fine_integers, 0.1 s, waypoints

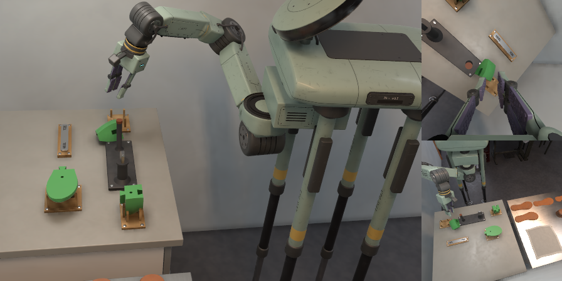R 641 -126 190, 32 -9 -94, 71 -64 30, 24. Base. Camera 584 1335 1072, -13 -80 -58, -99 9 9
64143,-12556,19037,26365,12147,3758,2369,0,0,0

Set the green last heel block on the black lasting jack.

64445,-12737,18663,27113,10891,3811,5072,4,-17,-2
